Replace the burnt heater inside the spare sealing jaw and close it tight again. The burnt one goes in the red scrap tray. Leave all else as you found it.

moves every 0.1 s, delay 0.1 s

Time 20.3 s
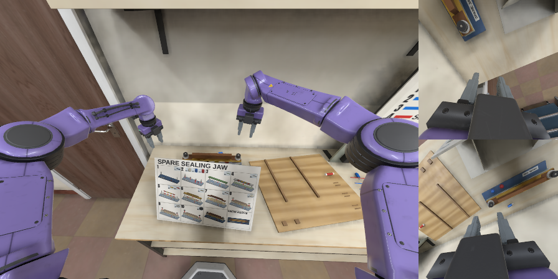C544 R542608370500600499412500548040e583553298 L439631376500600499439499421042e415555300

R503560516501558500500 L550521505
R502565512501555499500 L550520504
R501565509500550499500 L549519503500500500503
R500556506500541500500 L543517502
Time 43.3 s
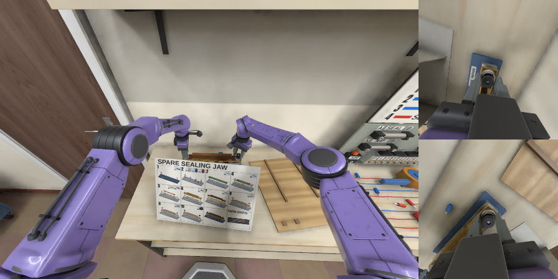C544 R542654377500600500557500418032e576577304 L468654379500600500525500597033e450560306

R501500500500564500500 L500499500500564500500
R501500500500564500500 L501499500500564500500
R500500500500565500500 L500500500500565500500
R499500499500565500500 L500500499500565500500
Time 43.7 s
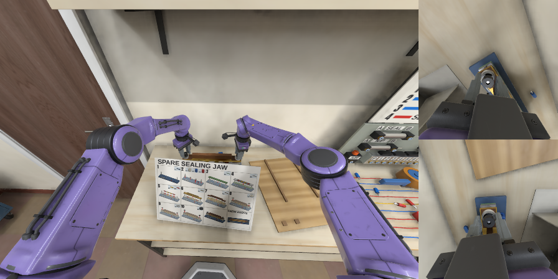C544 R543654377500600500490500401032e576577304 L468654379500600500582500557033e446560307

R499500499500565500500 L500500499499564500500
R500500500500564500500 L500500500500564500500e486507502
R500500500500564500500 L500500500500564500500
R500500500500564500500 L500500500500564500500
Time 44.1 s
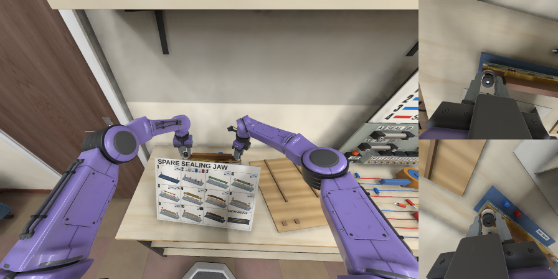C544 R543654377499600500415499447032e577577304 L468653379500600500596500470033e442562307

R500500500500564500500 L500500500500564500500
R500500500500564500500 L500500500500564500500
R500500500500565500500 L500500500500564500500
R500499499500565500500 L500500499500565500500
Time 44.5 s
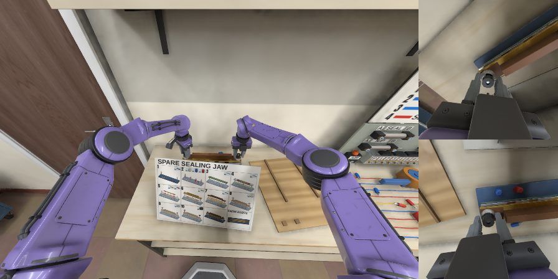C544 R543654377499600500401499515032e577577303 L468653379500600500554500416033e438565308

R500499500499565500500 L500500500500565500500e489510501
R500499500499564500500 L500500500500564500500
R500500500499564500500 L500500500500564500500
R500500500500564499500 L499500500500564500500
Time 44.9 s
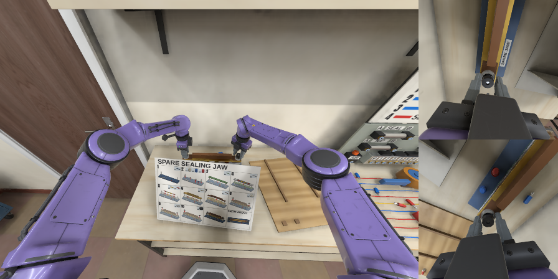C544 R543654377499600500451500587032e577578303 L468654378500600499466500406033e435568308

R500500499500565500500 L500500500500564500500
R500500499500565500500 L500500500500564500500
R500500500500565500500 L500499500500564500500e492510500
R501500500500564500500e499498501 L500500500500565500500
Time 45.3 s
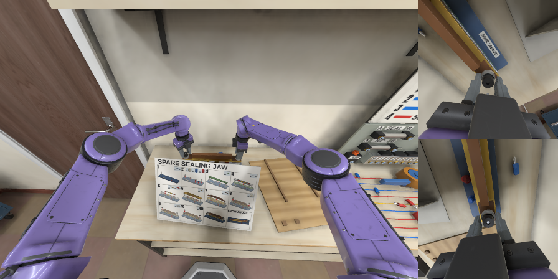C544 R542654377500600500520500598032e578578303 L468654379500600500413500450033e433571308

R500500500500564500500 L500500500500564499500
R500499500500564500500 L500500500500564499500
R500500499499552500500 L500500500500552500500
R500500499499531500500 L500500499500531500500
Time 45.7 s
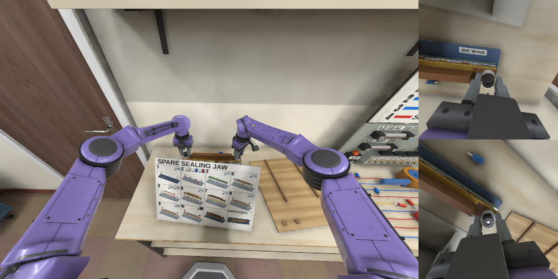C544 R543654377500600500588500548032e577578303 L468653379500600500406500535033e430574308

R500500500 L500500499500512500500
L500500500
hold
hold
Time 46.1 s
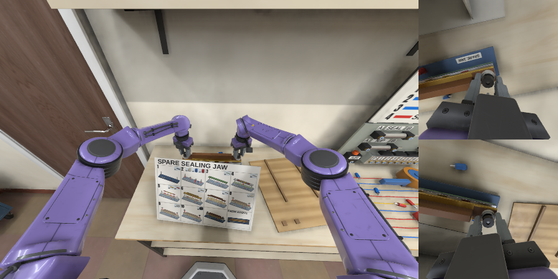C544 R543654377500600500592500538032e577578303 L467653379500600500410500545033e430574308

R500500500501500500481 L501500500500500500481
hold
hold
hold
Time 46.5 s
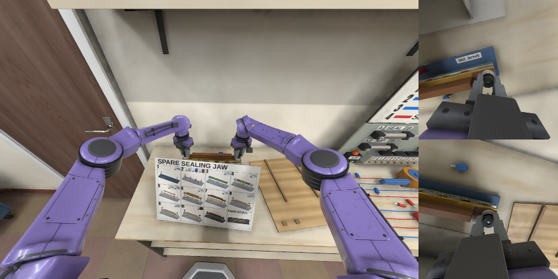C544 R543654377500600500592500539023e577578303 L468654379500600500410500545024e430574308

R500499500500488500500 L500499500500488500500
R500499500500466500500 L500499500500466500500
R500499500500447500500 L500499500500447500500
R500499500500438500500 L500499500500438500500e504493500
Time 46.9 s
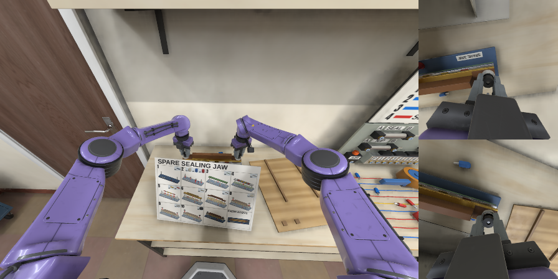C544 R543654377500600500580500560023e577578303 L468653379500600500402500522024e431572308

R500499500500436500500 L500499500500436500500
R501499500500436500500 L500499500500435500500
R501499500500436500500 L500499500500435500500
R501499500500436500500 L500499500500436501500e507493500
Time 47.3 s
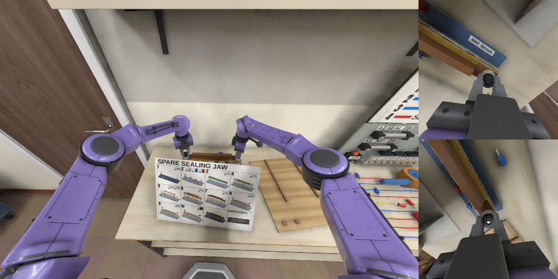C544 R542654377500600500513500599023e577577303 L468654379500600500417500445024e433569308

R501499500500435500500 L500499500500436501500
R501499501500435500500 L500499500500436500500
R501499501500435500500 L500499500500436500500
R501499501500436500500 L500499500500436501500
